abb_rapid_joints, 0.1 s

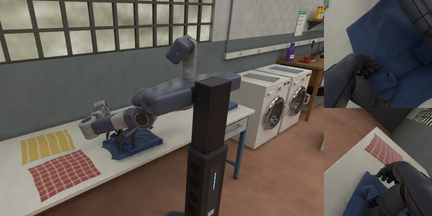R joints 12 60 -95 86 80 -34 -25, 369 174 846, 0 26 -97, -1 97 26, 75, tips 15 2 124, 21 92 125, 4 92 126, -12 93 122, -28 94 107. L joints 36 71 -86 66 91 -75 -63, 536 174 846, 0 25 -97, 0 97 25, 76, tips 15 -2 125, 21 -92 126, 4 -92 125, -13 -93 121, -27 -91 108. Torso joints 569. Base. Camera -672 709 1611, 72 -57 -40, -62 -79 0
T_ROB_R: MoveAbsJ [12.2,60.3,-95.2,85.8,80.2,-33.9,-25.2], vmax, fine, tool0;
T_ROB_R: g_MoveTo 75.2;
T_ROB_R: Set_thumb [15.0,1.8,124.5];
T_ROB_R: Set_index [21.0,92.1,125.5];
T_ROB_R: Set_middle [3.6,91.8,125.5];
T_ROB_R: Set_ring [-12.4,92.6,121.8];
T_ROB_R: Set_little [-27.6,93.6,107.2];
T_ROB_L: MoveAbsJ [36.4,71.3,-85.9,65.9,90.9,-75.4,-63.5], vmax, fine, tool0;
T_ROB_L: g_MoveTo 75.6;
T_ROB_L: Set_thumb [15.0,-1.5,124.6];
T_ROB_L: Set_index [21.3,-92.2,125.7];
T_ROB_L: Set_middle [4.0,-92.0,125.2];
T_ROB_L: Set_ring [-12.8,-92.6,121.1];
T_ROB_L: Set_little [-27.3,-91.3,108.4];
Set_torso [568.9];
Set_base [0.0,0.0,0.0];

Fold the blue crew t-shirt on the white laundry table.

T_ROB_R: MoveAbsJ [8.7,60.4,-93.8,83.6,79.2,-33.6,-23.6], vmax, fine, tool0;
T_ROB_R: g_MoveTo 75.3;
T_ROB_R: Set_index [21.1,92.3,125.4];
T_ROB_R: Set_middle [3.6,92.0,125.6];
T_ROB_R: Set_ring [-12.3,93.0,121.7];
T_ROB_R: Set_little [-27.5,93.6,107.2];
T_ROB_L: MoveAbsJ [38.2,71.2,-85.5,65.9,90.9,-76.4,-65.3], vmax, fine, tool0;
T_ROB_L: g_MoveTo 75.5;
T_ROB_L: Set_thumb [15.4,-2.1,123.8];
T_ROB_L: Set_index [21.3,-92.4,124.9];
T_ROB_L: Set_middle [4.0,-92.6,124.9];
T_ROB_L: Set_ring [-12.7,-92.8,121.1];
T_ROB_L: Set_little [-27.9,-93.9,107.3];
